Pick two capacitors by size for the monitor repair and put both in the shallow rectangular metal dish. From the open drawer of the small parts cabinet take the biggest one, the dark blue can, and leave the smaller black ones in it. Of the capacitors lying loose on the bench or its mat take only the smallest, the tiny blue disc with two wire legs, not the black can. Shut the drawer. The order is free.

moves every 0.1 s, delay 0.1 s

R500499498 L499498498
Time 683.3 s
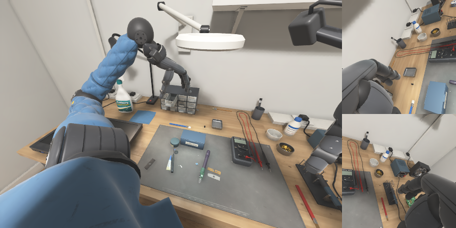C536 R564539282500600500588500548096t517487622i529606624m506607625r482607621e585497204 L505554362500600499412499452096t517513622i529394623m506393625r482393621e425557348

Lm500502500
L500498499m500519499r501511502
L500499499m500544486r504542495
Li500501500m500556464r505563468
Lm500543457r504553450
Lm500520468r501526455
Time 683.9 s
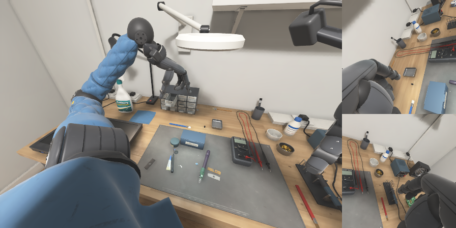C536 R564540282500600500587500548096t517487622i529606624m506607625r482607621e585497204 L505554362500600499412499452076t517513622i529395624m506446602r487448605e426557348

hold
Lm500502493r500501493
Lm500500495r500499495
L499498499
L499498502500499499500
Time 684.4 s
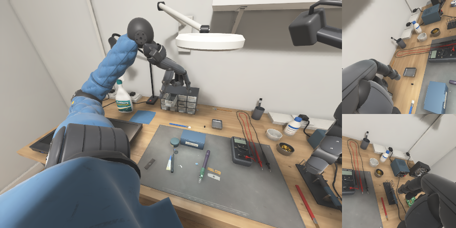C536 R564540282500600500587500548096t517487622i529606624m506607625r482607621e585497204 L505554362500600499412499452071t517513622i529395624m506456576r487460568e425557348

L499498507500496499500
L499499513500494498500e503503501
L498500519500492498500e503507501
L497501525500490497500e505508501
L497501529500488497500e506509502
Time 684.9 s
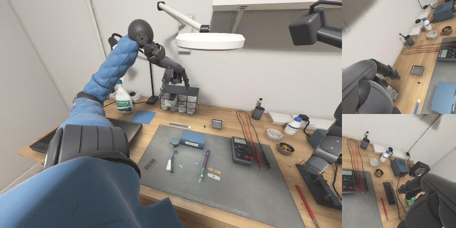C536 R564539282500600500587500548096t517487622i529606624m506607625r482607621e585497204 L505555369503600499418502443071t517513622i529395624m506456575r487460567e426558348

L496503533500486497500e507510502
L495506536500485497500e508511502
L494508538500484497500e510512502
L494511538499483498500e512512503
L495513538499482499500e515511504
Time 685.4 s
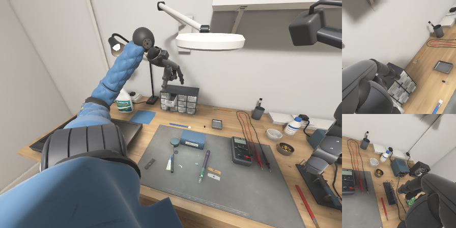C536 R564539282500600500587500548096t517487622i529606624m506607625r482607621e585497204 L502558389509600499437505423071t517513622i529395624m506456575r487460567e430564349

L495515538499483500500e517511505
L496516536499483501500e520510506
L497517534500483502500e520509506
L498516531501484503500e520507505
L499515528501486504500e522506505
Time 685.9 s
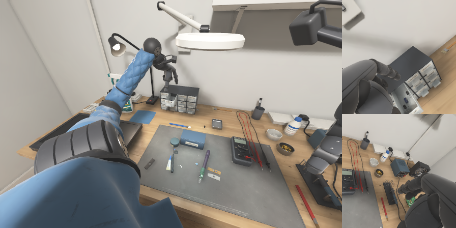C536 R564539282500600500588500548096t517487622i529606624m506607625r482607621e585496203 L500568410507600499465501406071t517513622i529395624m506456575r487460567e440570351

L501513525501487505500e522503506
L502511522501488505500e522502506
L503508519502489505500e521501505
L503505515503490505500e519500504
L502503512503492505500e517499504
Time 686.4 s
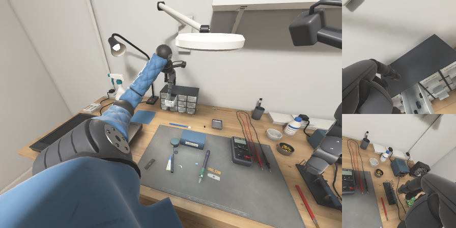C536 R564540282500600500588500548096t517487622i529606624m506607625r482607621e585496203 L501575423498600500487500401071t517513622i529395624m506456575r487460567e451572354

L502501510502493505500e516498504
L502500508502494504500e514498503
L501498505502496503500
L500498503502497502500
hold
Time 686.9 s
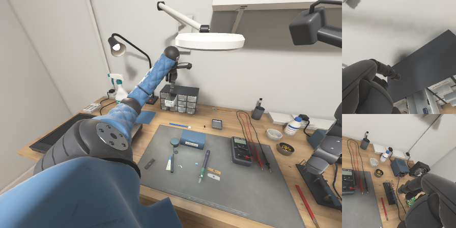C536 R563539282500600500588500548096t517487622i529606624m506607625r482607621e585496203 L502576428490599503498503400071t517513622i529395624m506456575r487460567e458570356

hold
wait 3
L500497498
L499496497
hold
hold
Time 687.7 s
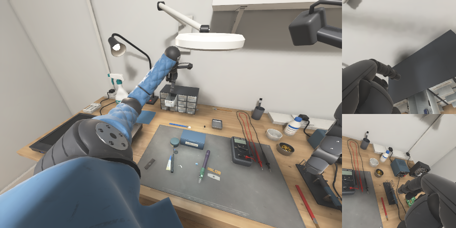C536 R564539282500600500587500548096t517487622i529606624m506607625r482607621e585496203 L502576428490599503499503400071t517513622i529395624m506456575r487460567e459570356

hold
Lt500489502i500505501
Lt498484503i499507502
Lt498470503i499507501
Lt498467501i499506501
Lt501467498
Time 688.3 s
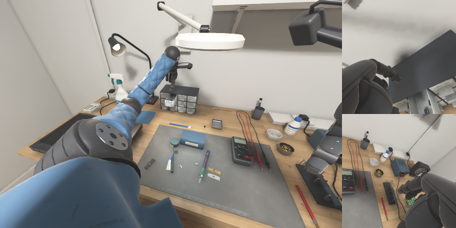C536 R564539282500600500587500548096t517487622i529606624m506607625r482607621e585496203 L502576428490599503499503400046t515491625i528402625m506456575r487460567e458570356

Lt504468494i500505500
Lt505471492
Li500504500
Li499504500
Li500504500
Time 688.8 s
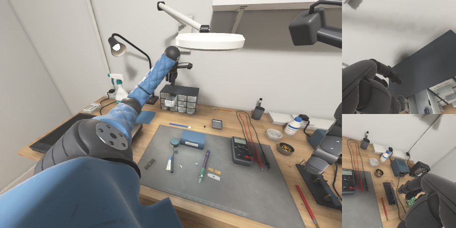C536 R564539282500600500587500548096t517487622i529606624m506607625r482607621e585496203 L502576428490599503499503400000t519448618i528409625m506456575r487460567e458570356

hold
hold
L498505495501501500500
L496513491501503500500
L495521490501504500500
L496525490502504500500
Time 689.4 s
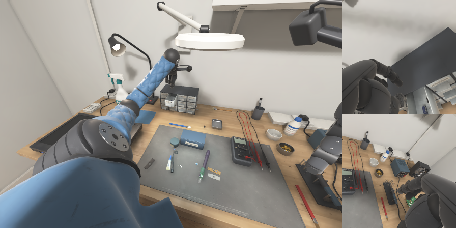C536 R563539282500600500587500548096t517487622i529606624m506607625r482607621e585496203 L501579427490599504497504400000t520446617i527412625m506456575r487460567e456572355

L497526492
L498523496
L499521499
L500519499
L500515498
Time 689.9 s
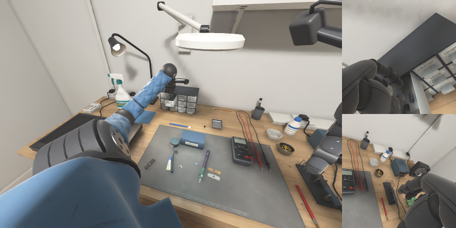C536 R564539282500600500587500548096t517487622i529606624m506607625r482607621e585496203 L500593424490599506493506400000t520446617i527412625m506456575r487460567e451581350

L499510498
hold
hold
L500498499
hold
hold
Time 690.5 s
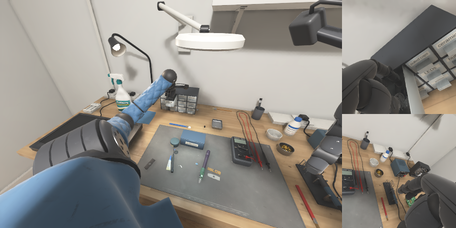C536 R564539282500600500587500548096t517487622i529606624m506607625r482607621e585496203 L500598424490599506493506400000t520446617i527412625m506456575r487460567e450584348

L499500498
L500502498
hold
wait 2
Li499509500
Li499508500
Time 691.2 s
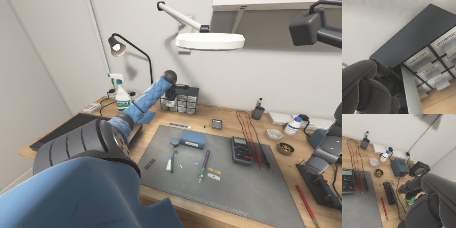C536 R564539282500600500587500548096t517487622i529606624m506607625r482607621e585496203 L500599424490599506493506400000t520446617i527412625m506456575r487460567e450584348

Li499508500
Li499506500
L499498499i499506500
Li499506500
Li499506500
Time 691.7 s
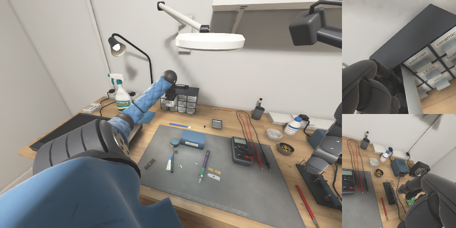C536 R564539282500600500587500548096t517487622i529606624m506607625r482607621e585496203 L500599424490599506493506400000t520446617i526423625m506456575r487460567e450584348

Lt501500500i499506500
Lt501499500i499506500
Lt502497499
Lt502496499
Lt502495498
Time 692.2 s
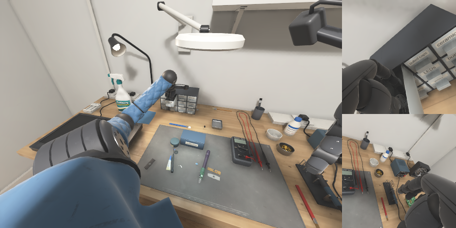C536 R564539282500600500587500548096t517487622i529606624m506607625r482607621e585496204 L500599425490599506493506400000t520448618i526427626m506456575r487460567e450584348

hold
L500495498
L500491498
L499484499500500500500
L499479499
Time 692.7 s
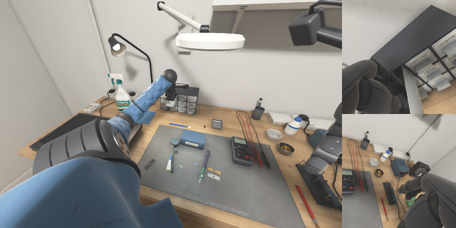C536 R564540282500600500587500548096t517487622i529606624m506607625r482607621e585496204 L500597424490599506493506400000t521448619i526426626m506456575r487460567e451584349

L499475498
L500475498
L500478499
L499483499
hold
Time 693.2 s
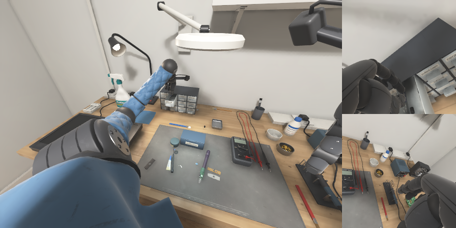C536 R564539282500600500587500548096t517487622i529606624m506607625r482607621e585496203 L500586424490599506493506400000t521448619i526426626m506456575r487460567e452578352

L499496498
hold
hold
L503491497500501500500
L509487495500502500500
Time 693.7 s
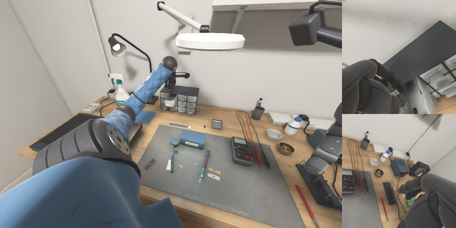C536 R564539282500600500587500548096t517487622i529606624m506607625r482607621e585496203 L500584424490599506493505400000t521448619i526426626m506456575r487460567e452577352

L522493490500504500500
L535505484500506500500
L543511481500508500500
L546512480500509499500
L547511480500509499500
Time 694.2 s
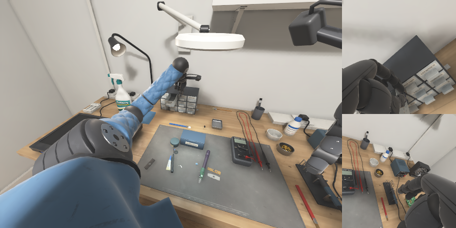C536 R564540282500600500587500548096t517487622i529606624m506607625r482607621e585496204 L517585418490599507482505402000t521448619i526426626m506456575r487460567e460578353

L547512480500509500500
L547512480500509500500
L547512480500509499500
L547512480500509499500
L546514480500509500500
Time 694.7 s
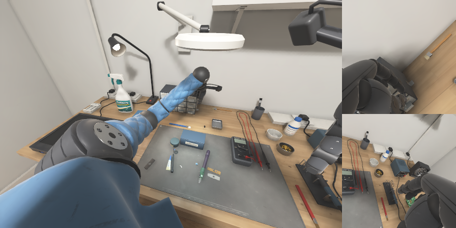C536 R563539282500600500588500548096t517487622i529606624m506607625r482607621e585496204 L543593407492599508466505406000t521448619i526426626m506456575r487460567e475583351

L542519482500508500500
L536525484500506499500
L527531487501503499500
L520535490
L515534493
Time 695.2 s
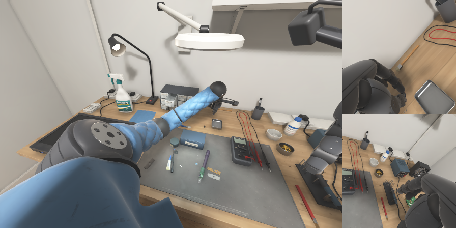C536 R563539282500600500588500548096t517487622i529606624m506607625r482607621e584496204 L563607400492599509456505410000t521448619i526426626m506456575r487460567e487587346

L511531494
L506522495
L502514497
L500509499
L500507499
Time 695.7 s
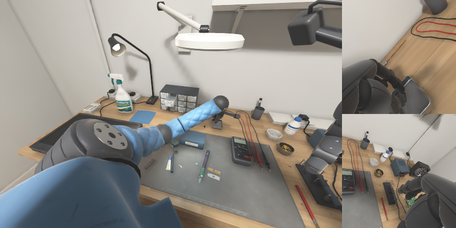C536 R563539282500600500587500548096t517487622i529606624m506607625r482607621e584496204 L568621398493599509456505410000t521448619i526426626m506456575r487460567e490593341

hold
hold
L499498499
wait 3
Lt499498498i501493500
Lt498498497i501492500
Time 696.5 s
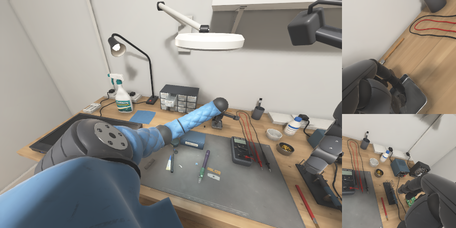C536 R563539282500600500587500548096t517487622i529606624m506607625r482607621e584496204 L568622398493599509456505410000t521448619i526426626m506456575r487460567e489593341

Lt497498497i501491500
Lt499499499i501494499
Lt500501501i500498499
Lt501501501
Lt501501501i500502499
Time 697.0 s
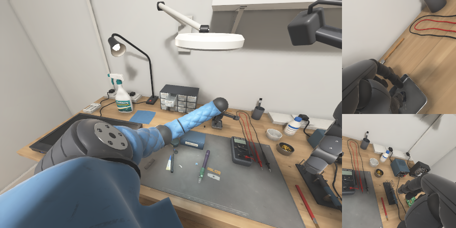C536 R563539282500600500587500548096t517487622i529606624m506607625r482607621e584496204 L568622398493599509456505410000t519446617i527417625m506456575r487460567e489593341

Lt501500501
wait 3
L499488499
L499477499
L498465498e503487509
L493460497
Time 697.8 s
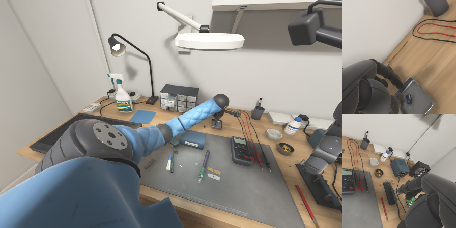C536 R563539282500600500587500548096t517487622i529606624m506607625r482607621e584496204 L567616398493599509456505410000t520446618i527418624m506456575r487460567e490592342

L477466496501499500500
L461476494502497499500
L451485493503496499500
L447491492503496499500
L446494492503496499500
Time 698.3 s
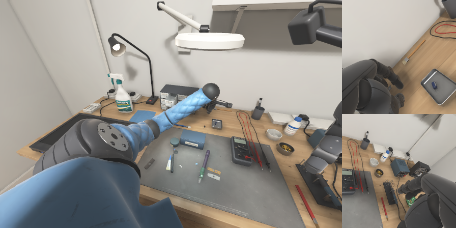C536 R563539282500600500587500548096t517487622i529606624m506607625r482607621e584496204 L550603396494599513460510409000t520446618i527418624m506456575r487460567e477590346

L446494492503496499500
L446494492503496499500
L446494492503496499500
L446493492503496500500
L446494493503495500500
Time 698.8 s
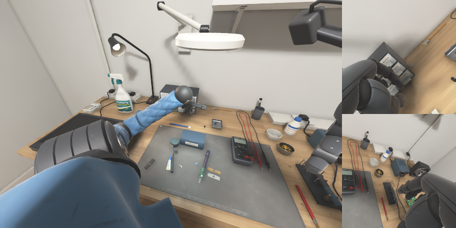C536 R563539282500600500587500548096t517487622i529606624m506607625r482607621e585496204 L521600392496598519467517407000t520446618i527418624m506456575r487460567e449592343

L449496497503496500500
L454498503502497500500
L462499511501498500500
L469501516
L478502520
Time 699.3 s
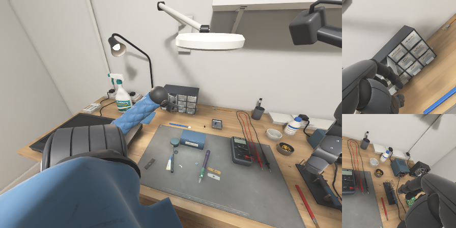C536 R564539282500600500587500548096t517487622i529606624m506607625r482607621e585497204 L497599394496597523472521406000t520446618i527418624m506456575r487460567e431595331

L486501523
L494499524e501491509
L501499523
L505498522i500499500
L506498522i500498501
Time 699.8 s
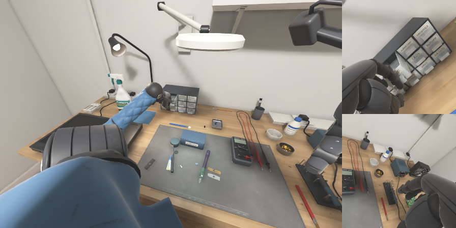C536 R564539282500600500587500548096t517487622i529606624m506607625r482607621e585497204 L493600407496597522472520406000t520446618i527419624m506456575r487460567e430593333

L506498522i500497501
L506498521
L507498521
L507498520i500500499
L505498516i500501499
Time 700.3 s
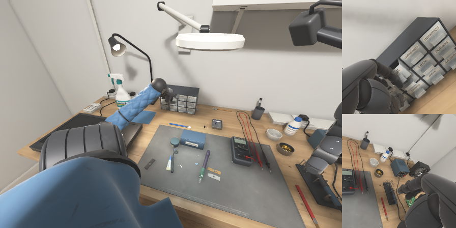C536 R564540282500600500587500548096t517487622i529606624m506607625r482607621e585497204 L497600420495597522472520406000t520446618i527416625m506456575r487460567e435588340

L503498512i500501499
L502498509i500502499
L502498506
L501498503i500499500
Li500494501
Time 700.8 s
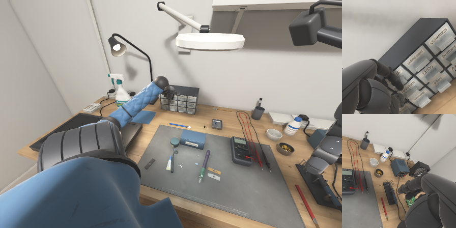C536 R564539282500600500587500548096t517487622i529606624m506607625r482607621e585497204 L499600426496597522472520406000t520446618i526423623m506456575r487460567e438585344

Li501492501
R499499499 Li501490501
L499499499i501487500
L498497493i501486500
L496495486i501485500
L494493479i501487500
L492493475i500498500
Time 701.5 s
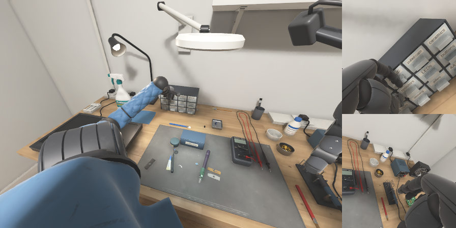C536 R564540282500600500588500548096t517487622i529606624m506607625r482607621e585497204 L498599423496597523472521406000t520446618i527412624m506456575r487460567e437586342

L493493478i499507501
L495495484i499510500
L497496491i499508500
hold
hold
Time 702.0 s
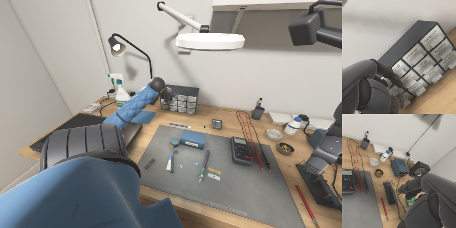C536 R563539282500600500587500548096t517487622i529606624m506607625r482607621e585497204 L495597414496597523472521406000t520446618i527416625m506456575r487460567e434589338

hold
hold
L502498498500501500500
L506496497501503500500
L512494495501505501500
L519492493502508502500
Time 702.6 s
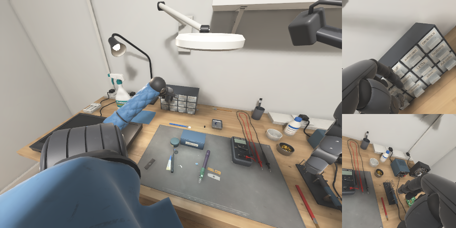C536 R563539282500600500587500548096t517487622i529606624m506607625r482607621e585496204 L498596413496597523468521408000t520446618i527418625m506456575r487460567e434588339

L526490490502511502500
L531488487503514502500
L534487484503516503500
L537486481503518503500
L539486478504520504500
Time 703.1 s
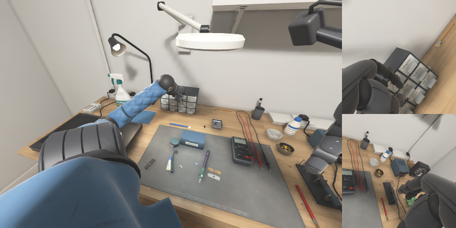C536 R563539282500600500587500548096t517487622i529606624m506607625r482607621e585496204 L513591408497596528446523419000t520446618i527418625m506456575r487460567e437584343

L538487474505522505500
L537488470505523506500
L534490468505523507500e507477513
L529492466505524508500e505474512
L523495465504524509500e504474511
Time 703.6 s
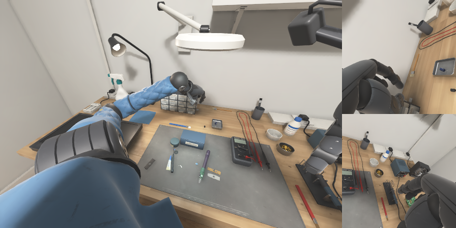C536 R563539282500600500587500548096t517487622i529606624m506607625r482607621e585496204 L534586393499593538416520450000t520446618i527418625m506456575r487460567e441573350

L518498465504523509500e503474509
L511502467504522510500e500473507
L504505468503521511500e497473505
L497508470502520511500e494473503
L491509473501518511500e492473501
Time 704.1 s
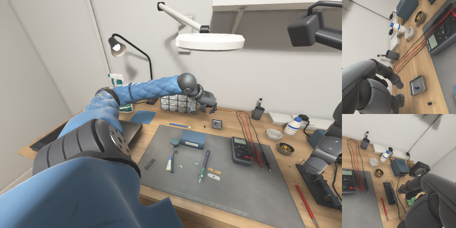C536 R563540282500600500587500548096t517487622i529606624m506607625r482607621e585497204 L540588375498589545400501493000t520446618i527418625m506456575r487460567e440555355

L485512476499516511500e490475499
L480512479498514510500
L476513481497512509500
Re500501501 L473513482496509509500e485480493
L471513483495507508500e484487492
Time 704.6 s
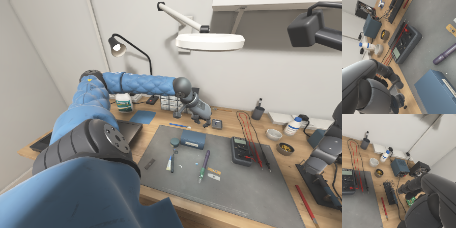C536 R563540282500600500587500548096t517487622i529606624m506607625r482607621e585497204 L530595365493590544403484517000t520446618i527418625m506456575r487460567e435542354

L470511484494506506500e484489490
L470511484494505506500e482487489
L471510484493503504500e483490488
L474510485493502503500e484494489
L477507486493501502500e486495490
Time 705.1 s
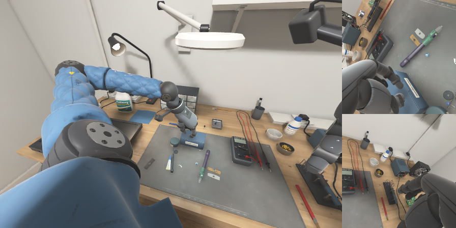C536 R563539282500600500588500548096t517487622i529606624m506607625r482607621e585496204 L514601356488593534407478528000t520446618i527418625m506456575r487460567e424534347

L478506485493500501500e486496489
L481505486494500501500e487498490
L485504488494500500500e491500492
L488503489495499499500e490500492
L490502490496499499500e494501494
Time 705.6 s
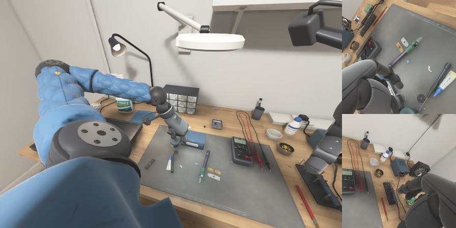C536 R564540282500600500587500548096t517487622i529606624m506607625r482607621e585497204 L504605349487596523407480531000t520446618i527418625m506456575r487460567e417532341

L492501492497499500500e496501496
L495501494498500500500e498501498
L497500496498500500500
hold
hold
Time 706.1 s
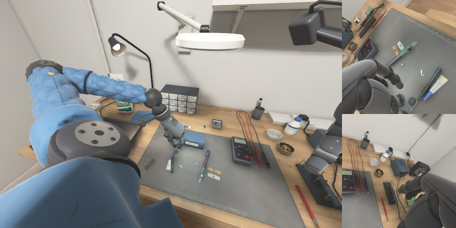C536 R564539282500600500588500548096t517487622i529606624m506607625r482607621e585496204 L501606346488598518406482531000t520446618i527418625m506456575r487460567e413531338

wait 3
L500499499
hold
L500499499
hold
hold
L499508497501502500500
L498517495501503499500
L497523493500504499500
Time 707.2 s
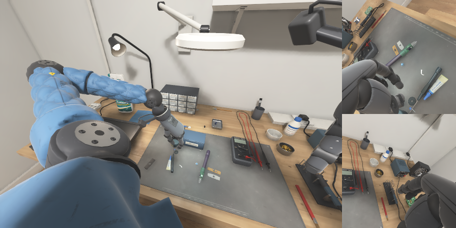C536 R563539282500600500587500548096t517487622i529606624m506607625r482607621e585496204 L501608346488597519407482532000t520446618i527418625m506456575r487460567e414532338

L496523493500505500500
L497519496
L498513498
L497508499
L495504499
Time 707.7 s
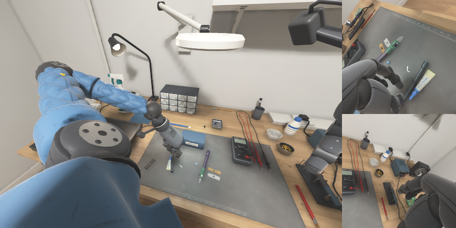C536 R563539282500600500587500548096t517487622i529606624m506607625r482607621e585496204 L500619344489598519409483537000t520446618i527418625m506456575r487460567e416533341

L493501499
L491499499
L491499499
L492499499
L495498499
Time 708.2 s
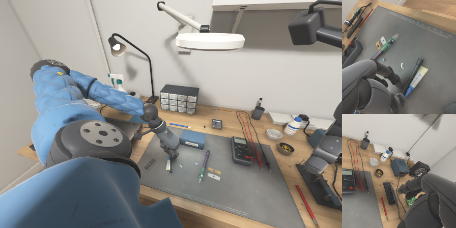C536 R563539282500600500587500548096t517487622i529606624m506607625r482607621e585496204 L497621344489598520409483537000t520446618i527418625m506456575r487460567e415531339

hold
L499499499
hold
hold
L502491499t497520505i500503500
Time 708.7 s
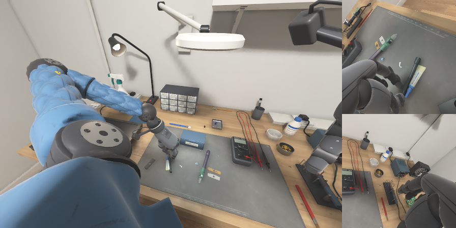C536 R564539282500600500587500548096t517487622i529606624m506607625r482607621e585496204 L495621344489598519409483537000t520446618i527418625m506456575r487460567e414530338

L504484500t497523506i499509500
L505486502499496498500i499512500e497503498
L505492504498491497500i499512500
L505497505497487496500i499511500
L505499506496485496500t500498500i500502500
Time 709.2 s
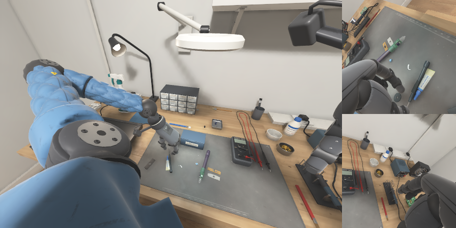C536 R563540282500600500587500548096t517487622i529606624m506607625r482607621e585496204 L497617345490598517406485531009t517468623i526429625m506456575r487460567e413531337

L506500507496485495500t501487496i499510497m500500498r500500498
L506500507497485495500t500501500i500503500m500501500r500501500
L505500506496485495500m500500501r500500501
L505500506496485495500i500500502m500500501r500500501
L505500507497485495500t500494498i499505498m500500499r500500499
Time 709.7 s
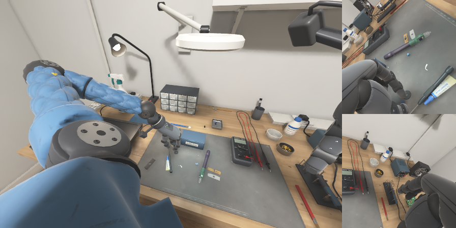C536 R564540282500600500587500548096t517487622i529606624m506607625r482607621e585497204 L501617349495600507400495504002t517466623i525437624m506457575r487460567e413531337

L505500506497486496500t502483494i499515494m500500497r500500497
L505499505497488496500t500501500i500500501m500500501r500499500
L503499504498491497500i500495502m500500501r500500501
L501499502499495499500
hold
